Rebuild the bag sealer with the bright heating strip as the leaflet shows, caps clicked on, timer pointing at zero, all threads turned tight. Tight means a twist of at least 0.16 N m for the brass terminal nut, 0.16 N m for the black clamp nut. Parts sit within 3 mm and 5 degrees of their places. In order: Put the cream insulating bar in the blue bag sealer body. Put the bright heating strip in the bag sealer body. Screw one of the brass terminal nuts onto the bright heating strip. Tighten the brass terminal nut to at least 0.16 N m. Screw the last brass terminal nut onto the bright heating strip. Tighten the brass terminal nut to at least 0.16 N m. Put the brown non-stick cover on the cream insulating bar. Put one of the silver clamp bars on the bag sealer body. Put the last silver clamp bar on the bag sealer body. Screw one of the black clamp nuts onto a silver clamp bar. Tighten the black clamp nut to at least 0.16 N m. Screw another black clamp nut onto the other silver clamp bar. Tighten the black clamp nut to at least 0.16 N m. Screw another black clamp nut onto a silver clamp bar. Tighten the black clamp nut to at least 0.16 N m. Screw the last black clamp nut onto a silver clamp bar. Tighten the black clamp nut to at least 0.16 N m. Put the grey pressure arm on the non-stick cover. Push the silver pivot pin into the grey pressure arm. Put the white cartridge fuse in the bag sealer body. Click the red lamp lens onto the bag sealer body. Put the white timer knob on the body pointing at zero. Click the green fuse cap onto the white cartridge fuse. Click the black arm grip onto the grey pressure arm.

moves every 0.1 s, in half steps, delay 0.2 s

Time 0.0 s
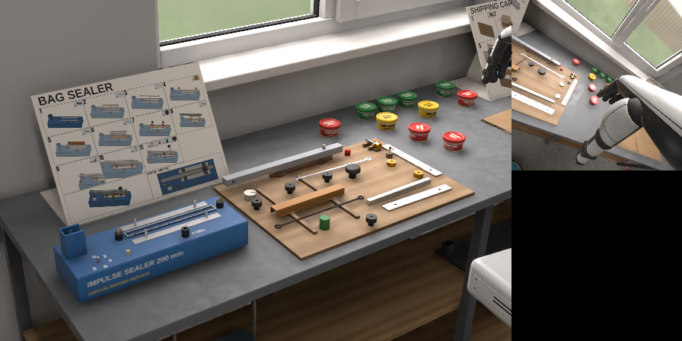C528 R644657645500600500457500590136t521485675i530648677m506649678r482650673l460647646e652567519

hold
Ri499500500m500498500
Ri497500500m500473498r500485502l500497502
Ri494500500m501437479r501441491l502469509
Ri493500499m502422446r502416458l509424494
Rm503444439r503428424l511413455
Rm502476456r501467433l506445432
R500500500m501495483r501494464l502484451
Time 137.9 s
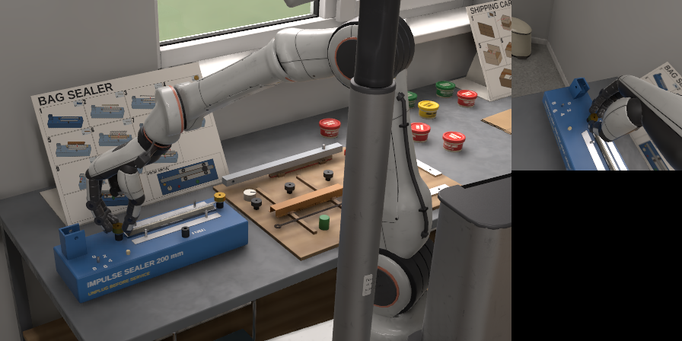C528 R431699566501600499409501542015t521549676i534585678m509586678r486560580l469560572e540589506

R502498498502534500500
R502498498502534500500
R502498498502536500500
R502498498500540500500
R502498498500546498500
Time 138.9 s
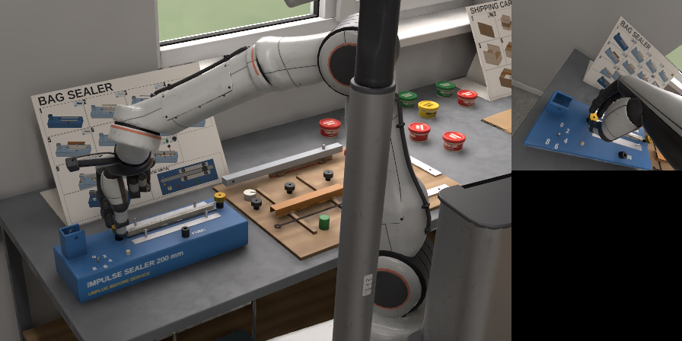C528 R431699566500600499478501598015t521549676i534585678m509585678r486560580l469560572e532591504

R500498500500600498500
R500498502500600498500
R500498502500602496500
R500498502500602496500
R500500504498606498500
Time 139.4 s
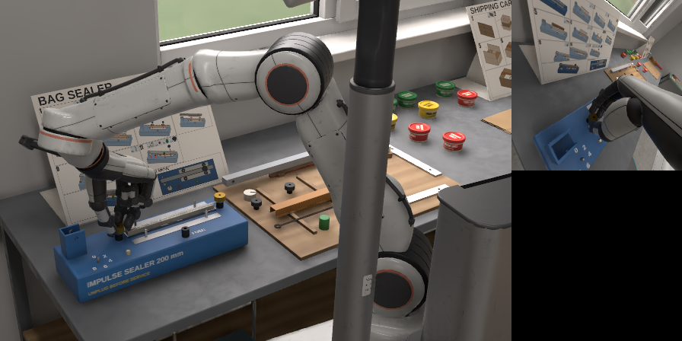C528 R430699565499600500564500577015t521548676i534585677m509584677r486560580l469560572e508602509

R502502504498608500500
R502502504498610500500
R502504504498610498500t504513496m499496498r500501499
R504504504498604500500
R504504502498602500500
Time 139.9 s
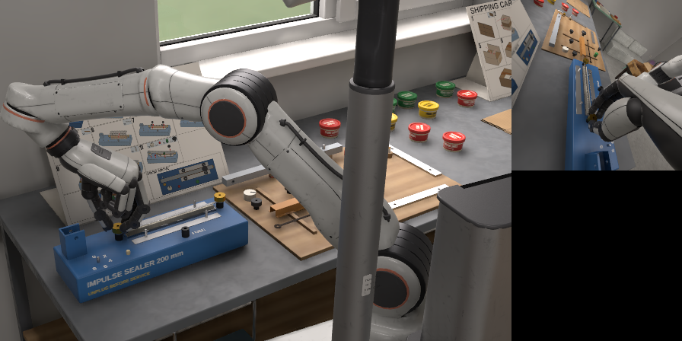C528 R430699566500600501597500476013t521550676i534584677m509583677r486560579l469560572e490621524

R506502502498590500500
R506502502498580502500
R506502502498574502500
R506502502498574502500
R506502502498566502500t503509498i499497499m500498499
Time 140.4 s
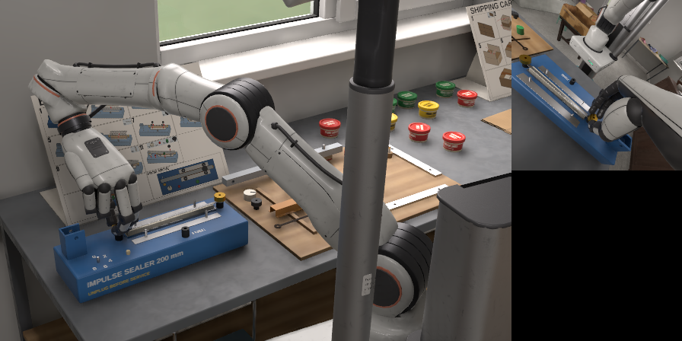C528 R430699566501600501558500418013t521549676i534584677m508583676r486561579l469560572e493625535

R504502500498540504500t501503500i500499500m500499500
R504502500498514504500t500499500i500501500m500501500
Rt500499500i500501500m500501500
R504502500t500498500i500502500m500502500
Rt501498500i500502500m500503500
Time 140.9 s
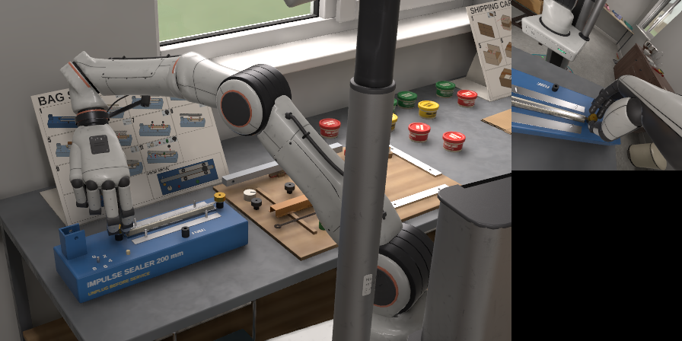C528 R430699566501600499529499404016t520547676i534585677m508584676r486561579l469560572e498621537

Ri500502500
Ri500501500
hold
hold
R502496498500470500500
R502496498500440500500
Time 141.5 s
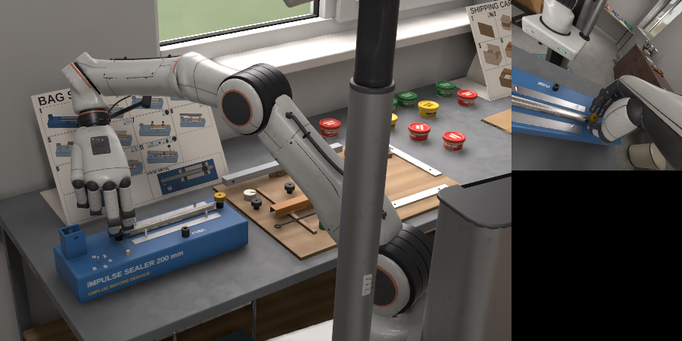C528 R430699566500600499529499404020t521546676i534587677m508587676r486561579l469560572e498621537

R500498498500430500500m500499500
R500498498502430498500t500499500r500499502l500499502
R502500496502424498500i500501500m500501501r500496504l500500504
R502502496502414498500r500496504
R502500496502404498500t500499500r500498504l500499502
